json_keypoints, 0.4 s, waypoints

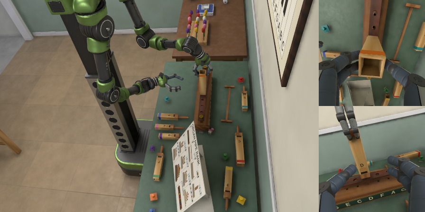R 387 -12 239, 99 -13 -5, -14 -99 -10, 57, tips 0 -38 145, 12 37 146, -12 37 146. L 532 18 296, -2 0 -100, 100 0 -2, 34, tips 0 25 144, 12 -26 146, -12 -26 146. Base. Camera 634 -1222 1481, -21 62 -76, 98 16 -14
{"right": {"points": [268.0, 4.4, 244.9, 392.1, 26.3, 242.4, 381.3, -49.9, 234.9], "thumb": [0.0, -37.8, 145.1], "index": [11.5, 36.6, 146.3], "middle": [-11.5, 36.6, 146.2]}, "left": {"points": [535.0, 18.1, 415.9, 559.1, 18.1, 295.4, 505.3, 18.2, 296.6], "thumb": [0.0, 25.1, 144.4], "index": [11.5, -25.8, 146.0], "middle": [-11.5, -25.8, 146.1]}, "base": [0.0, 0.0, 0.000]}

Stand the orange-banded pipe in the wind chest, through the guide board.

{"right": {"points": [275.7, -20.8, 262.1, 400.9, -7.4, 273.1, 386.6, -73.5, 232.4], "thumb": [0.0, -38.6, 145.1], "index": [11.5, 37.6, 146.3], "middle": [-11.5, 37.5, 146.2]}, "left": {"points": [535.0, 17.8, 416.1, 562.2, 17.9, 295.4, 502.3, 18.0, 296.8], "thumb": [0.0, 27.7, 144.6], "index": [11.5, -29.5, 146.3], "middle": [-11.5, -29.5, 146.4]}, "base": [-0.1, 0.0, 0.000]}
